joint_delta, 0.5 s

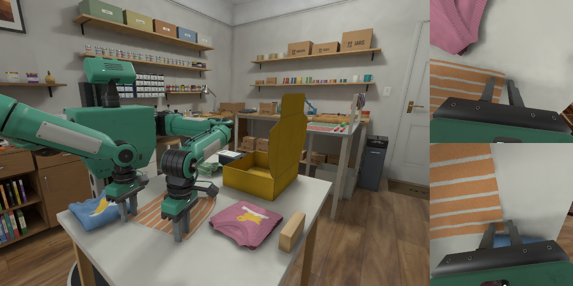R joints 121 30 -125 125 -78 61 62, 445 -115 16, 1 -1 -100, 37 -93 1, 28. L joints 91 9 -93 76 92 -88 -91, 632 -43 14, -1 0 -100, 36 -93 0, 28. Torso joints 472. Base. Camera 1047 -321 401, -69 68 -25, 70 71 0

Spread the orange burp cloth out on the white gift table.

R493500497500491494504493 L497500498499497502494493 B500500500
